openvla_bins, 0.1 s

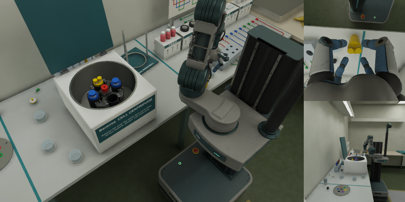R 302 -174 1334, 1 64 77, -100 -3 5, 63, tips 0 -41 157, 40 0 157, 0 41 157, -40 0 157. Base. Camera 1053, -1 -64 -77

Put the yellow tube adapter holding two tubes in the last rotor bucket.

129 129 130 128 128 128 92 128 125 129 132 128 130 128 132 129 124 128 130 128 128 128
